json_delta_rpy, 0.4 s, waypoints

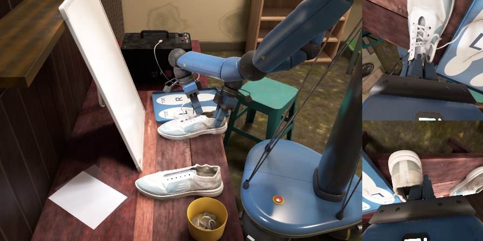R 383 72 58, 24 38 -89, -58 79 19, 9. L 463 54 90, -43 15 -89, 36 -88 -32, 10. Base. Camera 239 1090 825, 22 -77 -60, -96 -28 1

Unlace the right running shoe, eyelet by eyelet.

{"right": {"position": {"x": -0.5, "y": -0.3, "z": -3.8}, "rotation": {"roll": -0.2, "pitch": 0.0, "yaw": 0.0}, "grip": 0.00}, "left": {"position": {"x": 21.0, "y": 12.4, "z": -10.4}, "rotation": {"roll": -0.1, "pitch": 0.1, "yaw": 0.1}}, "base": {"forward": 0.0, "left": -0.1, "turn_left": 0.0}}
